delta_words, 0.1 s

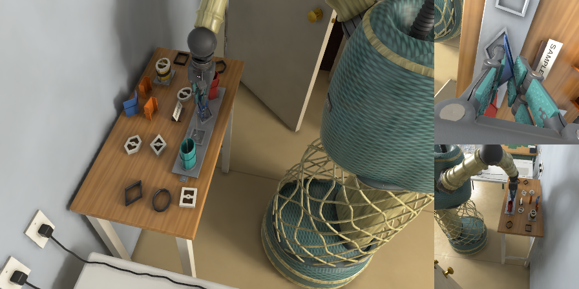R -45 862 853, -4 100 1, -97 -4 23, 15. Base. Camera 1811, 1 80 60, 100 -1 0

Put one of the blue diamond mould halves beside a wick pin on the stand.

R right 1 down 6 tipaway 0 close 6 B500500500
